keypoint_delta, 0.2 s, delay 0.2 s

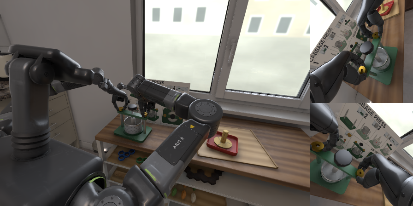R -44 385 675, -1 100 0, 38 0 93, 21, tips 14 29 124, 24 65 125, 6 65 125, -10 40 59, -21 40 53. L -189 386 734, -1 100 0, -90 -1 -43, 20, tips 16 -30 124, 25 -64 125, 6 -65 125, -10 -40 59, -21 -39 53. Base. Camera 539, 1 43 90, 100 -3 0

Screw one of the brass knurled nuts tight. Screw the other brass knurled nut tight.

R499500501492499524509499473t503510497i499494498m500496498r500501498l500502498 L498499502515501522492500476t500488497i498507498m500506498r500499498l500499498 B500500500
